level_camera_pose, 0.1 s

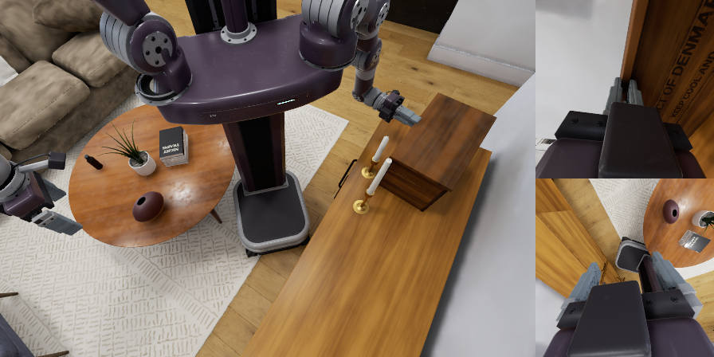R -487 496 208, -1 100 0, -65 -1 76, 94. L 457 772 621, 69 -1 -73, 0 100 0, 14. Camera 974, -8 88 47, 100 9 0
R378624302499600500435499576094 L614693405569499427500600500014

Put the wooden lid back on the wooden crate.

L614693405569499427500600499034
